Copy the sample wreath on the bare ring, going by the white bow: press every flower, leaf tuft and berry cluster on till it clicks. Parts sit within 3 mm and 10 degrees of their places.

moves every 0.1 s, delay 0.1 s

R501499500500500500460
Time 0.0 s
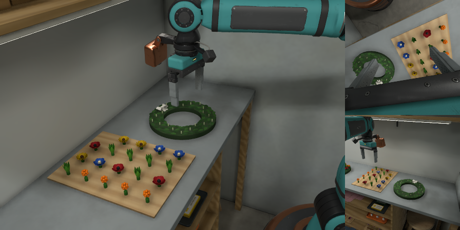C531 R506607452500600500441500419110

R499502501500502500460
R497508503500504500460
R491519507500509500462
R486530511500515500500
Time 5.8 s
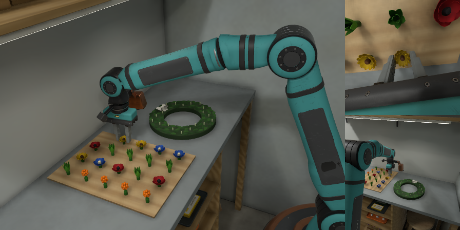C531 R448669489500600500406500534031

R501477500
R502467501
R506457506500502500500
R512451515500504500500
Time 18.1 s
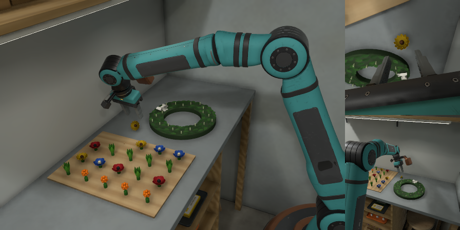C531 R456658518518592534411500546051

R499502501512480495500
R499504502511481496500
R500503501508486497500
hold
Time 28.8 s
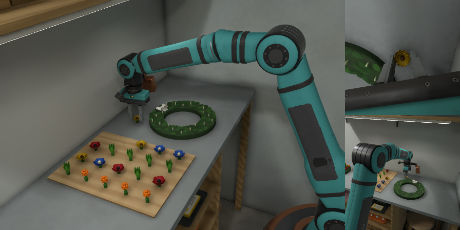C531 R456671530500600500406500534031

R501481500
R501472500
R502461500
R506454500
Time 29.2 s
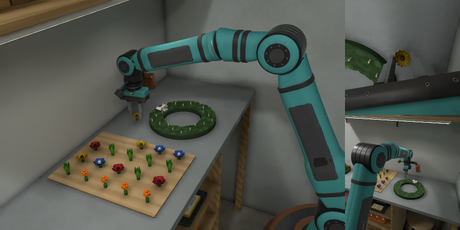C531 R456667530500600500406500534031

R521458501500499500500
R537468502
R548485502
R551499502500499500500
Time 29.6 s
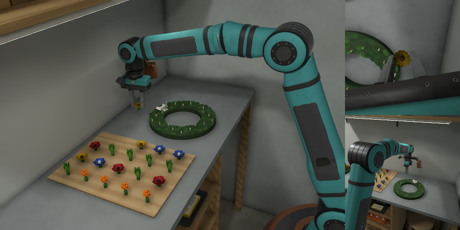C531 R460655530500600500406500533031

R542507501
R532508502500499500500
R519505501
R510502500
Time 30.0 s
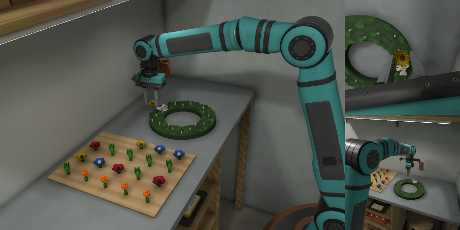C531 R473655532500600500405500532031

hold
hold
hold
R501504500
R501509500
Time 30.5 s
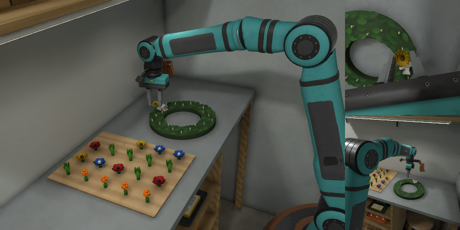C531 R476656532500600500405500532031

R501515500
R501518499
R501516499
R501513499
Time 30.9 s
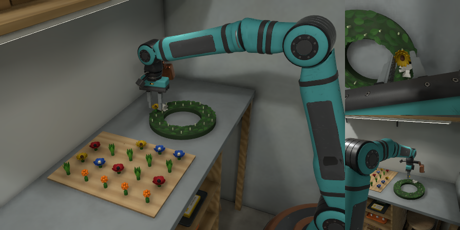C531 R476661532500600500405500532031

R501510500
R501509500
R501507500
hold
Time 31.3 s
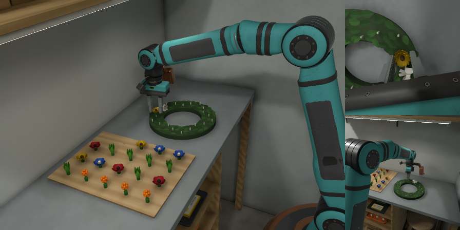C531 R476664532500600500405500532031

hold
hold
hold
hold
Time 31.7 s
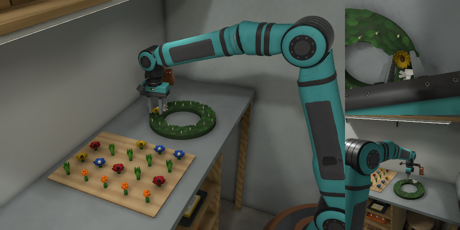C531 R476665532500600500405500532031

R501500499500500500511
hold
hold
hold
hold
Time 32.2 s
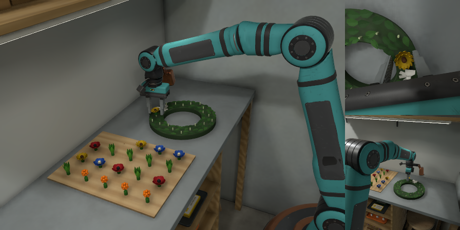C531 R476665532500600500405500532042

hold
hold
hold
R500498500500500500460
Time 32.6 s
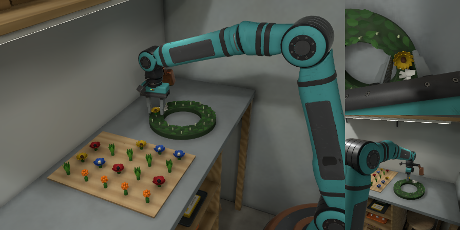C531 R476665532500600500405500532042

R500498500500500500460
R501499500500500500462
R501499500
hold
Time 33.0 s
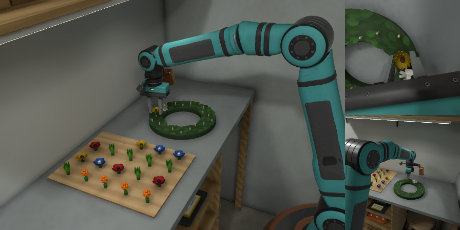C531 R476665532500600500405500532028

R501501500
R500505500
R500510500
R500515500
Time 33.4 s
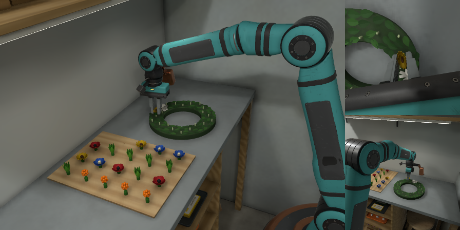C531 R476665532500600500405500532016

R500516500
hold
R501512500
R501507500
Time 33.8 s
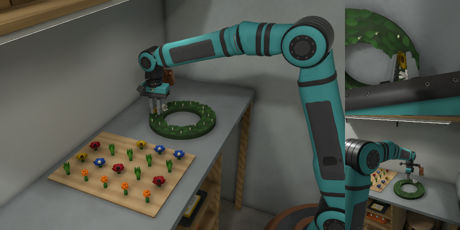C531 R476666532500600500405500532016

R501505500
hold
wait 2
R501502499
R501500499
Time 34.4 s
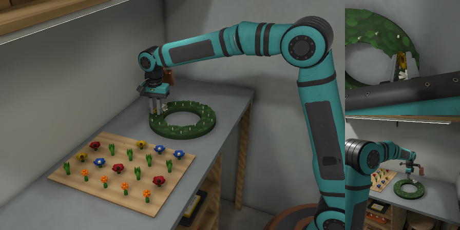C531 R476666532500600500405500532016

R501499499
R501499499500500500520
hold
hold
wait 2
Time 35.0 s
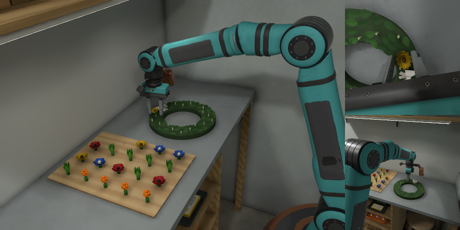C531 R476666532500600500405500532036

hold
hold
hold
hold
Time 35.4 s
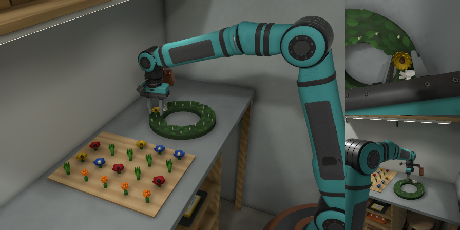C531 R476666532500600500405500532036

R501500500
R501502500
R501503500
R501504500
hold
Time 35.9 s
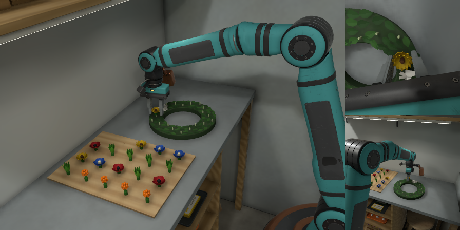C531 R476666532500600500405500532036

hold
hold
hold
R501500499500500500509
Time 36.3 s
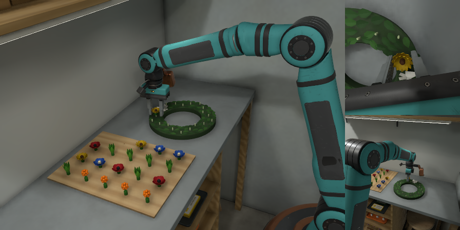C531 R476667532500600500405500532036

hold
hold
hold
R500497500
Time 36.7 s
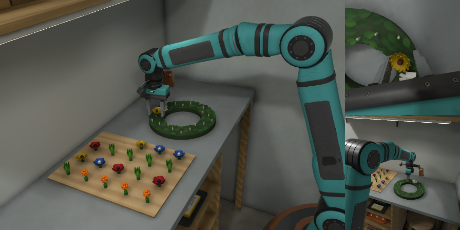C531 R476667532500600500405500532045

R500492500
R501486500
R501480500
R501478500
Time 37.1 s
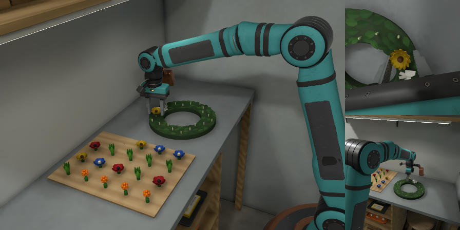C531 R476664532500600500405500532045

R501480500
R501484499
hold
R501494499501500500460
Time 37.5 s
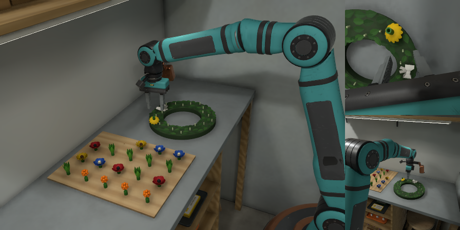C531 R476660532500600500405500532045

R501499500500500500460
R501501500500500500461
R501502500
hold
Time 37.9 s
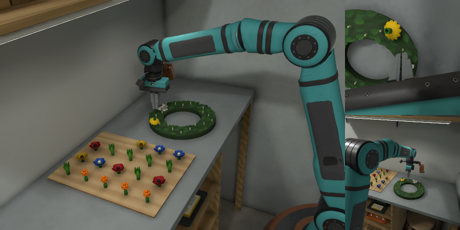C531 R476660532500600500405500532000

hold
hold
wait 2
R500494499498498503530
R499490498496495505500
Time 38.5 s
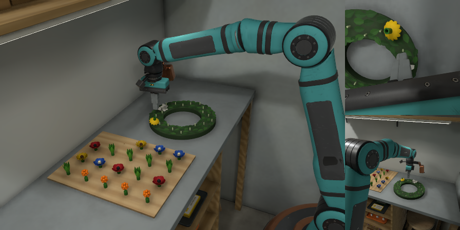C531 R476660532500600500405500532000

R499488494492491509500
R499489490488488511500
R500492485485486512500
R500495482483485513500
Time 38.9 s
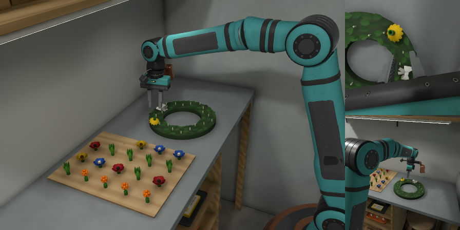C531 R476657530493599490403495523030

R501497480483485512500
R501498480482485512500
R501499480483485511500
R502499482483486510500
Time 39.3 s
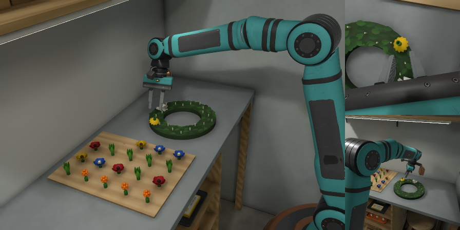C531 R476656524485594470401487509030

R502499487
R501498492493495504500
hold
R501498499
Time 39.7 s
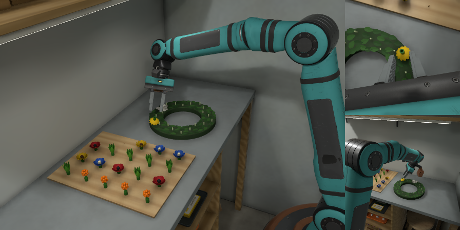C531 R476656521482589457402481501030

hold
hold
R500504498
R499509496
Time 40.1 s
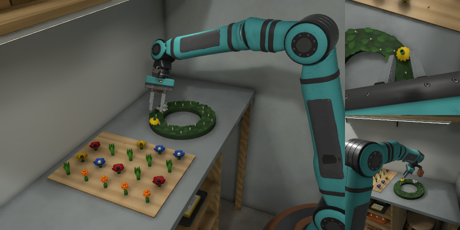C531 R476656521482588456402481501030

R498514494
R498516493500500500497
R498515494500500500496
R499511494
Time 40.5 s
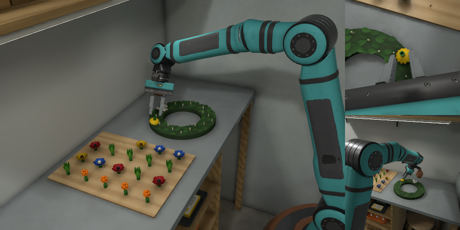C531 R476661519482588456402481501026

R499506496500500500497
hold
R500500499
R500500499500500500497
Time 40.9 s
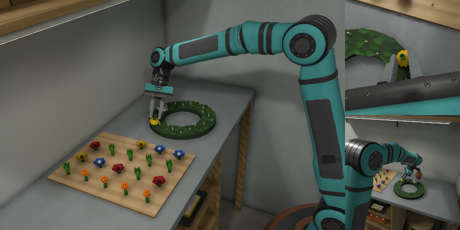C531 R475663518482588456402481501023

hold
R501499500500500500497
hold
R501499500500500500497
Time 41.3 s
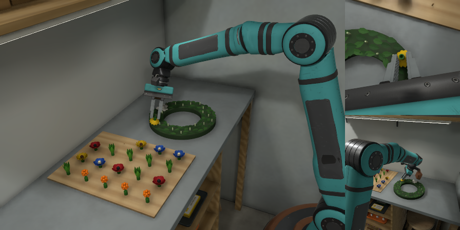C531 R475663518482588456402481501017

hold
R501499499500500500497
hold
R501498499500500500497
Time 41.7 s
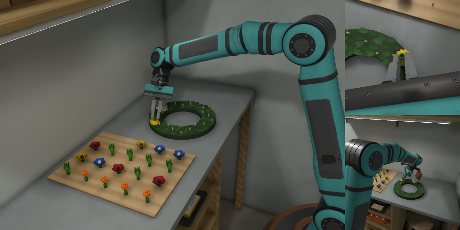C531 R475663518483588456402481501011

hold
hold
hold
hold
R500494500500500500496
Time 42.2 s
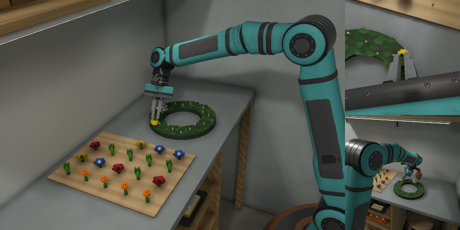C531 R475663518483588456402481501009

R500489500501500500500
R498483504504501499500
R495481508509504498500
R491483513515507497500
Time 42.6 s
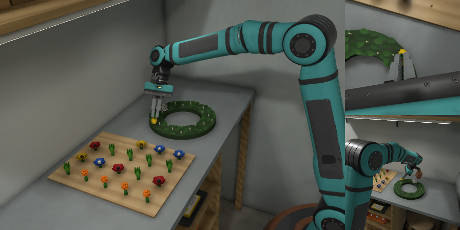C531 R475660519483589458402482501006

R487488517520509496509
R486492520522510495500
R485496522524511494500
R485498523524511493500
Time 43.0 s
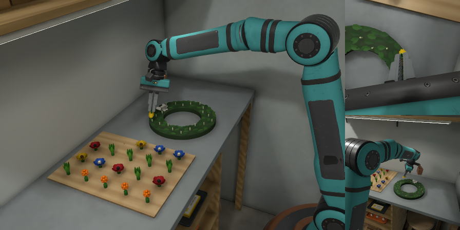C531 R472657523483595474401484506005

R485498523524511492500
R485498523524511492500
R486499523524511491500
R486499523524511491509
